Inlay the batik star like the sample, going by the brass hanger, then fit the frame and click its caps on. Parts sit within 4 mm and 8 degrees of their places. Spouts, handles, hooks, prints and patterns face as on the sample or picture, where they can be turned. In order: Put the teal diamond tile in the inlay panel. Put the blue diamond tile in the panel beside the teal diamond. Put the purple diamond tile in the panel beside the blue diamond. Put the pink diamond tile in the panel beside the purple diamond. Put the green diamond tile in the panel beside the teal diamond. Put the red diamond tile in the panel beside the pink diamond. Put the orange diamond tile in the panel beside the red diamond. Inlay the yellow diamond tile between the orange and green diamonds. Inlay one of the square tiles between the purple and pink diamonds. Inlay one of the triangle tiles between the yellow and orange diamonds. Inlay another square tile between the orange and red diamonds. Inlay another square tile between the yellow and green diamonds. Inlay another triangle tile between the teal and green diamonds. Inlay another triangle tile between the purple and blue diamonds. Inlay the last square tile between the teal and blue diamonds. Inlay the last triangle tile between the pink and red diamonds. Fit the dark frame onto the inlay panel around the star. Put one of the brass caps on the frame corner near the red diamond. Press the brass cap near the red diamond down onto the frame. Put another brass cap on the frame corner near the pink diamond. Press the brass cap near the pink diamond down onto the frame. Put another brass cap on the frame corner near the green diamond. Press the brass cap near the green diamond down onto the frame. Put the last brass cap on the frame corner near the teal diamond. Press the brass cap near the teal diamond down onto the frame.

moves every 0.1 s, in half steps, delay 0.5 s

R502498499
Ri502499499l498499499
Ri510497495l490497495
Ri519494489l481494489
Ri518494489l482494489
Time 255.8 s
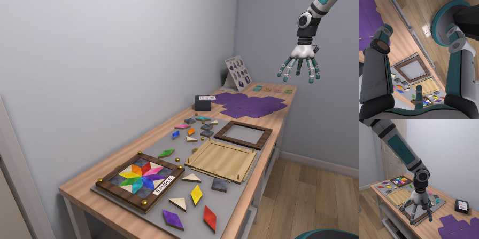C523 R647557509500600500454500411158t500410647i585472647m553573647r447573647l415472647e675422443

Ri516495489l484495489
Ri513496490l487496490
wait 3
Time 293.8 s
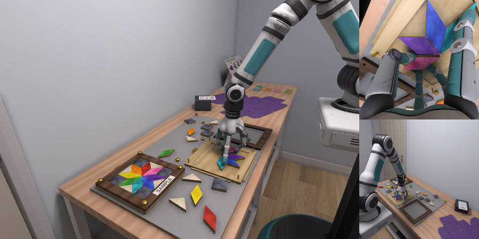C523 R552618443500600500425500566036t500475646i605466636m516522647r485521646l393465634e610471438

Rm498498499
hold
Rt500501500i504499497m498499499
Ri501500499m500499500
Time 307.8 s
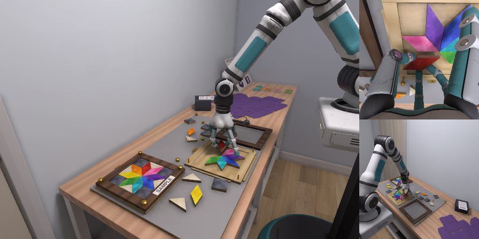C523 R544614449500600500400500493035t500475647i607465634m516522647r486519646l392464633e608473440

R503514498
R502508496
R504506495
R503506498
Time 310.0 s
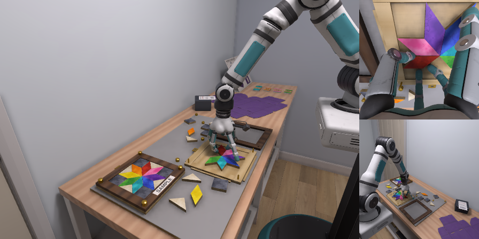C523 R544617447500600500400500493041t500471647i607465634m517525647r484521646l392465633e606475440

R449478590500504500500
R444488600500504500500i503499497
R441496604501506502500i503499497
R440502605501506502500l498499498
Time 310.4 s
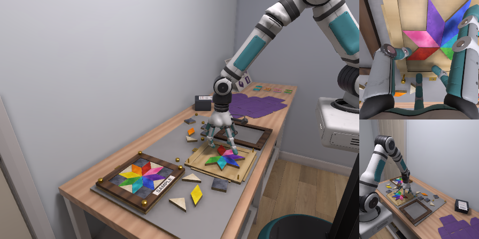C523 R541612451500600500400500493066t500459647i609465632m525534647r477532646l388463630e608473440

R440504602503504501500
R447508591503504501500
R458510577501504502500l499500499
R471508555
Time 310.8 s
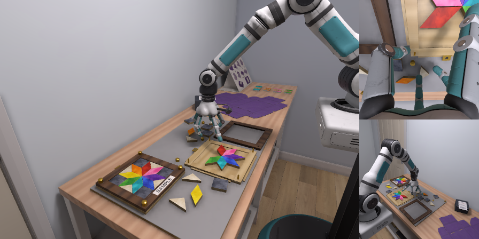C523 R529608471500600499400500497071t500456647i611464631m526535647r475535646l389464631e604477448

R482506532500502500500
R494502513
hold
R503498501501500502500l498499498
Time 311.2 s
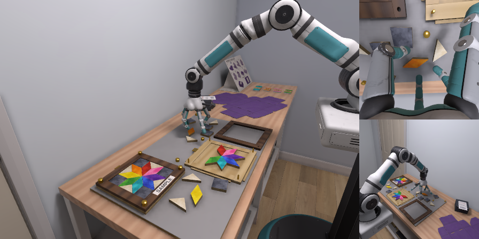C523 R516610492500600500400500500071t500456647i611464631m526535647r475535646l387463629e596489459

hold
R502500499t500503500i501499499m498498500r501499500l499499498
R503514501t500506500m496496500r503496500
R504532500t500509500m495493500r505493500
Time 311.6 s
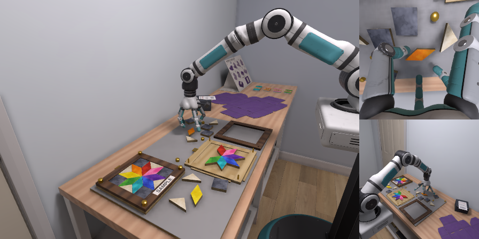C523 R513611499500600499400500502071t500456647i612464630m526535647r475535646l389464631e593496463

R503540501t500511500i501500499m494491500r506491500
R503536501t500511500m493490500r507490500
R503524501t500511500m493490500r507490500
R503512501t500506500m496495500r506492500l496499496
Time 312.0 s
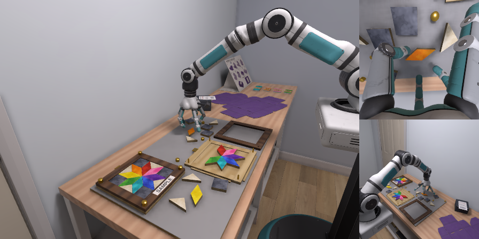C523 R513612499500600500400500502069t500458647i612464630m525534647r475535646l388463630e593496463

R503504501t500505500m496495500r503496500
Rt500502499m498498499r501499499
R503500501i500500499l497499498
Rt500502498m499498498l498500498
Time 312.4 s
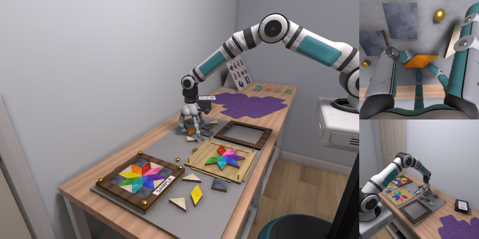C523 R513620499500600500400500502045t500470647i611464631m518525647r481525647l391464633e591500464

Rt500502499i499500500l499500499
Rl501500500
R503496501l503501502
R503484501
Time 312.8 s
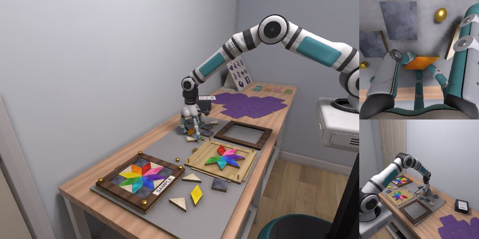C523 R513621499500600500400500502035t500474647i611464631m515522647r485520646l391464633e590501464

R503468498
R507452489501494502500
R512444474500488500500
R522448447500476500500
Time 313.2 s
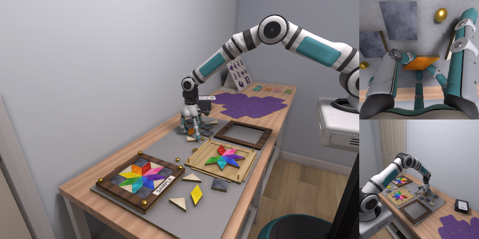C523 R513622499500600500400500502036t500474647i606465635m515522647r485520646l391464632e590501464

R531462420500462500500
R541478398500452500500
R547494385499444498500
R548504379499442498500
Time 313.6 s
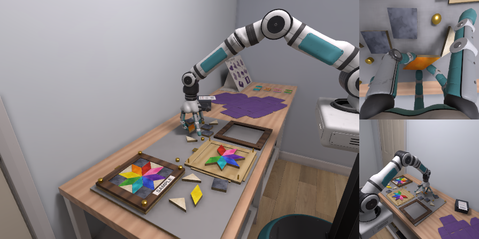C523 R514614497499600500400499499036t500474647i605466636m515522647r485520646l393465634e592497463

R547510380497442499500
R544518391498448501500
R538522409500456500500i504499497m500497499
R527518437499470498500
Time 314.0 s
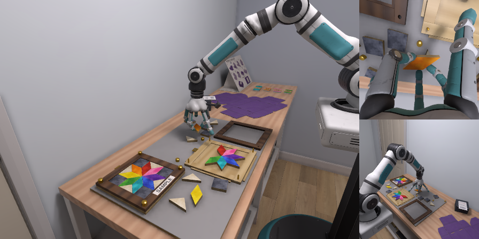C523 R521607478499600500405500468036t500474647i605466636m515522647r485520646l393465634e598485454

R518514464497482499500
R510508485498492501500
hold
hold
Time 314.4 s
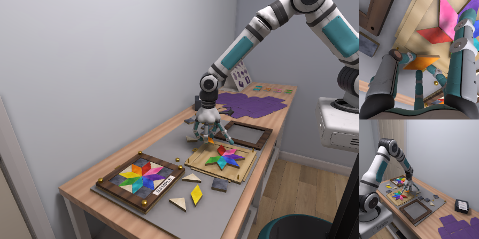C523 R530611452499600500426500432036t500474647i605466636m515522647r485520646l393465634e603477442

hold
R501506502499502498500
R502516503499504498500
R504518502
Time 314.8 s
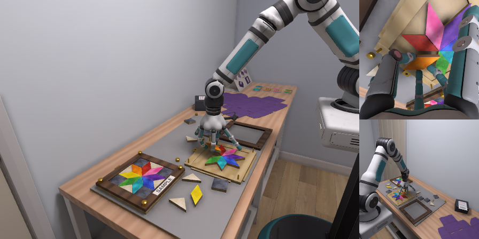C523 R533614445500600500435500424036t500474647i609465633m516521647r485520646l393465634e603477438

R505514501
R506510499501500502500
R508506498
R506504499
R503504501m498499499
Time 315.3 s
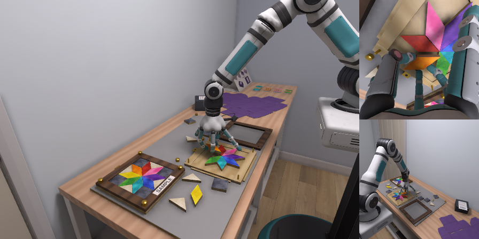C523 R533616445500600499434500425036t500474647i609465633m516521647r485520646l393465634e602478439

hold
hold
hold
R503500501m500498500
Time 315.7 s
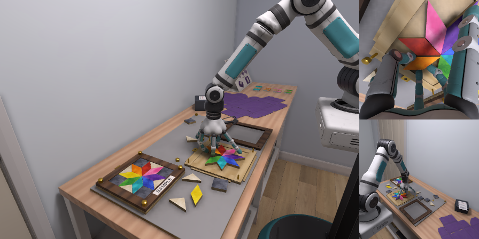C523 R534619445500600500434500425036t500474647i609465633m516521647r485520646l393465634e601479439

Rt500501500m500499500
Rt500499500m501500500
Rm500501500r499501500
Rt500498500m501501500
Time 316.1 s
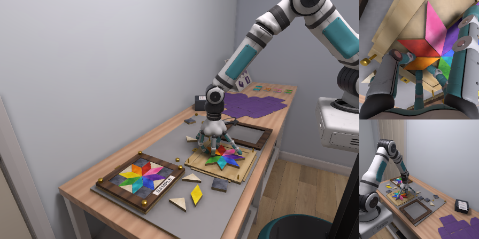C523 R534619445500600500434500425036t500474647i609465633m515522646r485520646l393465634e600479439

R503494501m501501500r499502500
R503482501t500497500m502503500r498503500
R501472502t500496500i502499499m502502500l498499498
R503472501i503499497r498503501l496499497
R503476501
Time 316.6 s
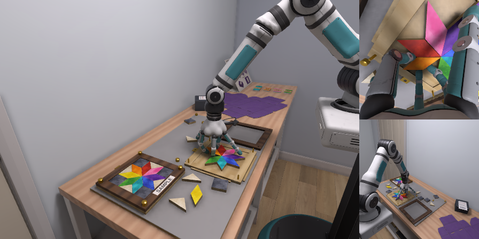C523 R534620445500600500434500425037t500474647i609465633m516523647r485520646l393465634e600479439

R503482501i503499497l497499498
R503490501r499501500l498499498
R503494501
hold
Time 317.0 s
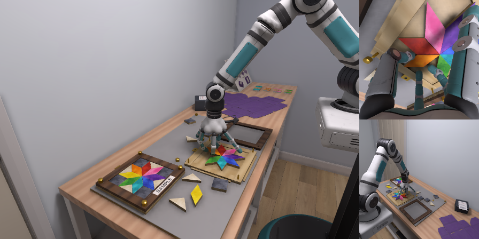C523 R534617445500600500434500425042t500471647i609465633m517525647r483523646l393465633e602478438

hold
hold
R497494488500504500500t500497500m502502500r498503500
R491488473500510500500t500493500m504505500r496505500
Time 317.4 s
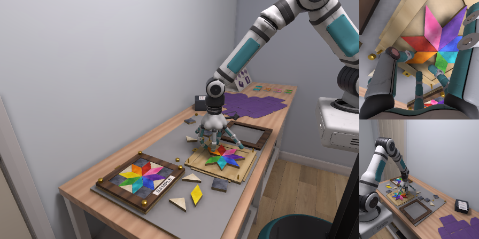C523 R534613445500600500434500425046t500469647i612464630m518525647r482525647l388464630e604476438

R482482448500518500500t500490500m506508500r494508500
R474480427500526500500t500490500m506508500r494508500
R469482407500534500500t500494500
R463486396500538500500
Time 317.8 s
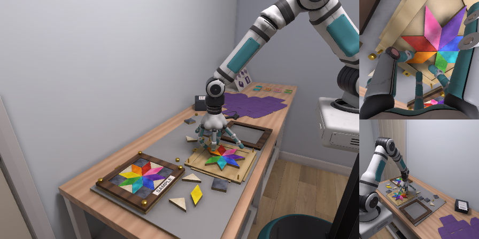C523 R534613445500600500433500425046t500469647i612463629m518525647r482525646l388463629e604476438

R461492390500538500500
R461498390498538501500
R462502392498540501500
R463504394498540501500
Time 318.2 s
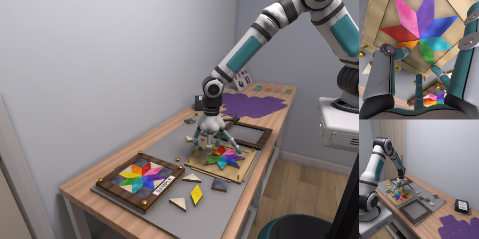C523 R529609431500600500422500437066t500458647i612463629m524533647r476533646l388463629e603476433

R467508403498534501500
R472510419498528501500
R480510444498520501500
R490506469498512501500
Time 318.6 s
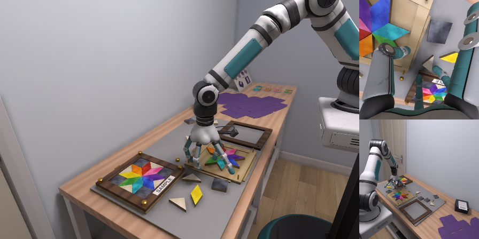C523 R520608407500600500407501463070t500457647i612463629m525535647r474535646l388463629e599481422

R497502488498506501500
R502498496
hold
hold
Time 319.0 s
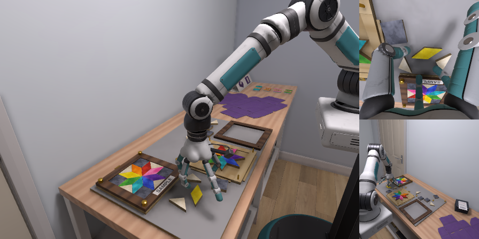C523 R513611387500600500401500487070t500457647i612463629m525535647r474535646l388463629e594489412

R501516502t500502500m498498500r501499500
R501534502501500502500t500506500m496495500r503496500
R503540501t500509500m495493500r505493500
R504534500t500511500m494491500r506491500
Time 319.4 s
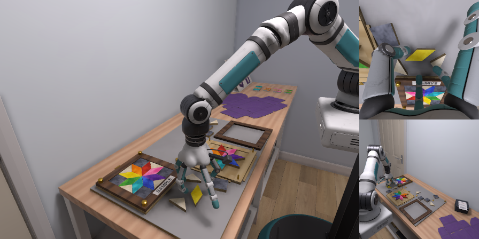C523 R512611384500600500400500491070t500457647i612463629m525535647r474535646l388463629e593492410

R504524502t500511500m493490500r507490500
R504514502t500512500m493490500r507490500
Rt500506500m496495500r506492500
Rt500505500m497496500r503496500
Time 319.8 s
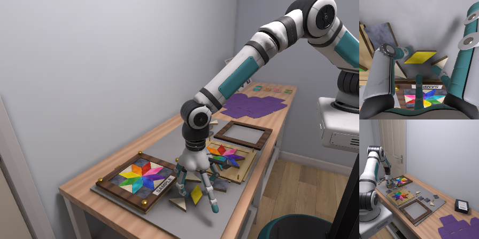C523 R511617384500600500400500491064t500460647i612463629m523532647r476533646l388463629e591494410

Rt500502498m498497498r501499499
Ri498501502l502501502
Rt500502499i496501503
Ri496501504l503501503
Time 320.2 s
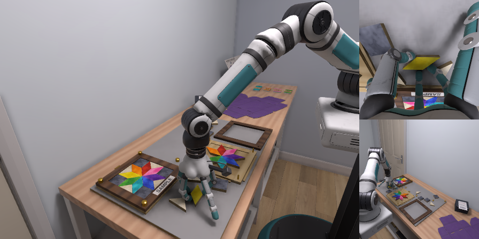C523 R511622384500600500400500491039t500474647i612463629m516522647r483523647l388463629e589497409

R501496502i497501503l503501503
R500484500i498501502l503501503
R501468502
R505452511500492500500
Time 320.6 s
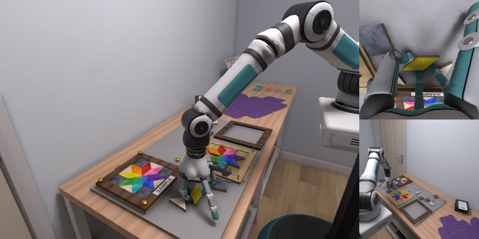C523 R512622384500600500400500491035t500475646i612464630m516522647r485520646l388464630e589497409

R509444527500478500500
R513448553500456500500
R516462579500436500500
R518480595500424500500
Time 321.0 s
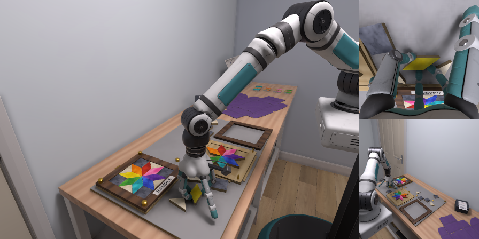C523 R511620384500600500400500491035t500475647i608465634m516522647r485520646l391465633e590497409

R520492598500420500500
R521500600502418499500
R521504600502416499500
R520506598500416500500
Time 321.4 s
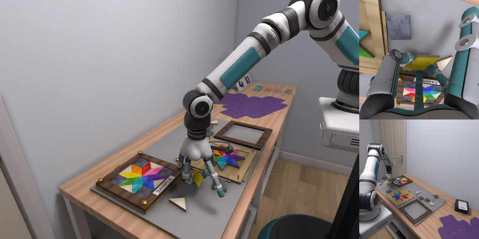C523 R513609392499600500406499466035t500475647i608465634m516522647r485520646l392465634e594489413

R521512595500420500500
R519518589503426501500
R515516566503446501500
R510510539500466500500
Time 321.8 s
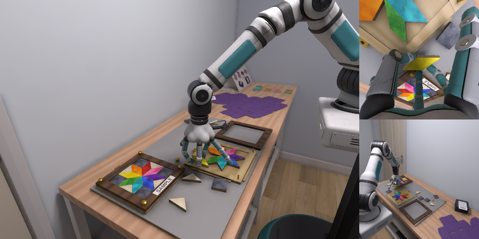C523 R517608414500600500442500418035t500475647i608465634m516522647r485520646l392465634e597483423

R506504517500484500500
hold
hold
hold
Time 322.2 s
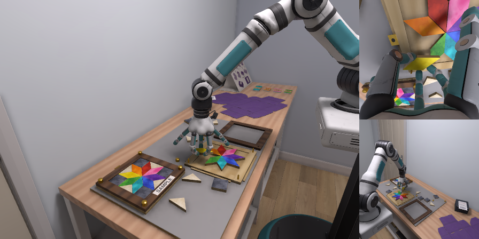C523 R521612434500600500496500400035t500475647i608465634m516522647r485520646l392465634e598482433

R503508501
R503518501500498500500
R503520501
R503518501
R503512501
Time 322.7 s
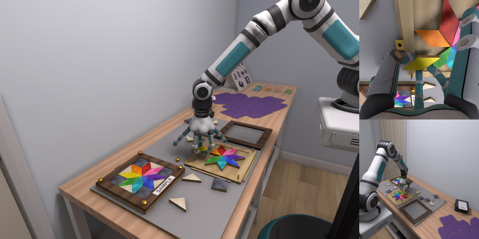C523 R521613438500600500507500400035t500475647i608465634m516522647r485520646l392465634e597482435

R503508501
hold
hold
hold
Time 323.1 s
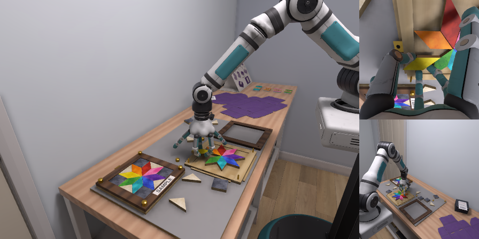C523 R521616438500600500508500400035t500475647i608465634m516522647r485520646l392465634e596484435

R503498501t500501499m500499500
R503500501t500501500m500499500
Rt500499500m500501500
R501496502500504500500m500501500r499501500
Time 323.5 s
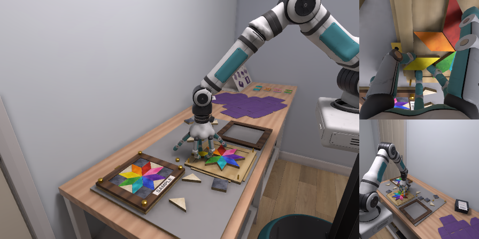C523 R521619438500600500508500400035t500475647i608465634m516522647r485520646l392465634e595485435

R498494501500526500500t500498500m501501500r499502500
R491494501500552500500t500498500m501501500r498502500
R484496505500564500500t500496500m502502500r498503500
R482498509500562500500t500496500i502499498l498499498
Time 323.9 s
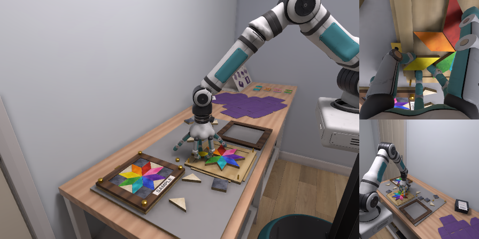C523 R521619438500600500508500400036t500475647i608465634m516522647r485520646l392465634e595485435

R488498507501538502500i504499497l496499497
Ri504499496r499501501l496499496
Ri503499497l497499497
R503498501500500500500m500499499l498499498
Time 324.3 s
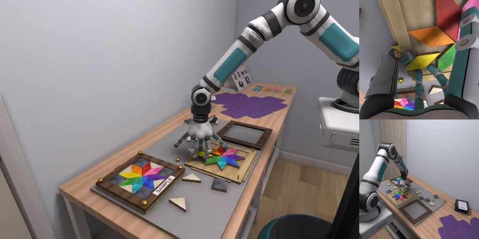C523 R520618438500600500481500402040t500473647i608465634m517524647r484522646l392465634e594485435

R503498501i502499498
Ri502499498
Rt500503500i504498496m499498500r501498500
R498498501t500506500i504499496m497496500r503496500
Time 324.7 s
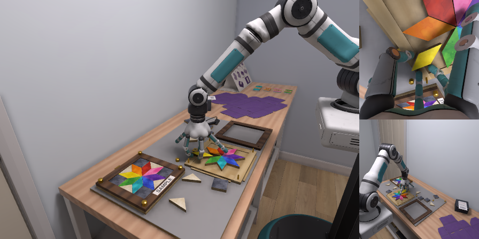C523 R517618439500600500459500409045t500469647i611464631m518525647r482524646l389464631e593487435

R492498502
Rt500506500m497496500r504496500
R498496501m497496500r503496500
Rt500508497i502499498m496495498r504495498l502501501
Rt500502500i503499497m499499500r501499500l499500500
